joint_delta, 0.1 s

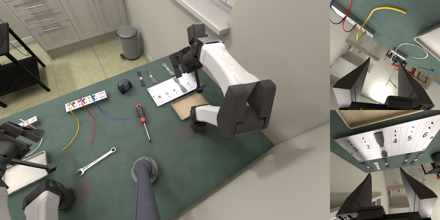R joints -18 -34 134 44 81 -15, 287 -356 118, 60 -2 -80, 0 100 -2, 75. L joints -19 -58 152 30 70 12, 281 306 119, 84 -7 -54, -16 92 -36, 75. Camera -102 -32 629, 44 -24 -87, -49 -87 0

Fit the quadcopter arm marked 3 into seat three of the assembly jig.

R500498498505500500500
